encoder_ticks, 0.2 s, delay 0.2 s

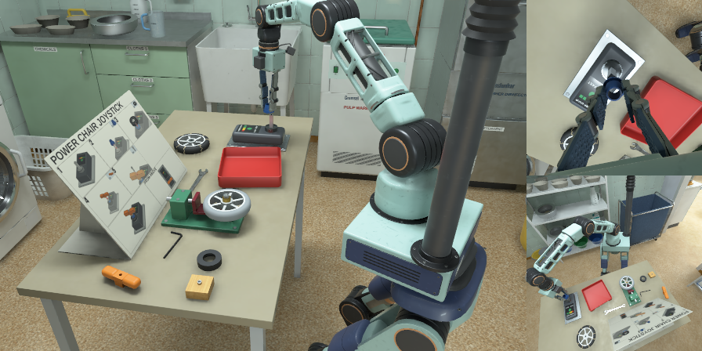R joints 25 50 -5 55 5 76 -107, 602 -291 153, 0 2 -100, -98 21 0, 26. Torso joints 323. Base. Camera -188 846 712, 50 -69 -52, -82 -58 -2
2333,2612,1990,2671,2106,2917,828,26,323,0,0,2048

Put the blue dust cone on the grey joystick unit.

2344,2647,1992,2621,2106,2925,822,21,323,0,0,2048
